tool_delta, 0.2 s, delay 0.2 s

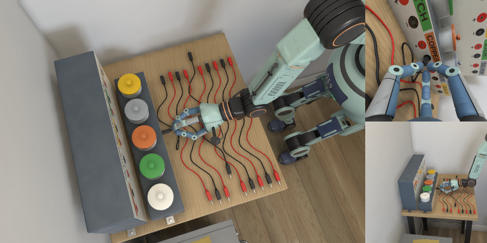R -38 976 324, -92 34 -20, -38 -64 67, 10, tips 0 -15 146, 9 5 145, -11 6 145. Camera 1026, -2 94 33, 100 2 0

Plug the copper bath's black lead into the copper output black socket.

R505540437485475515511t500496500i507504501m496503501
